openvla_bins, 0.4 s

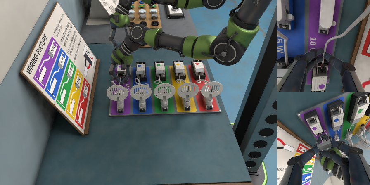R -75 -202 1109, 8 99 9, 96 -5 -27, 13, tips 0 -18 145, 12 25 146, -12 1 139. L -83 -56 1109, -10 78 61, -99 -5 -10, 0, tips 0 8 145, 12 -8 147, -12 -8 147. Base. Camera 764, -3 -73 -69

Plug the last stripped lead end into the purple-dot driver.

128 128 128 128 128 128 0 128 128 128 128 128 128 128 128 128 128 124 132 128 128 128 0 128 128 128 128 128 128 128 128 128 128 128 128
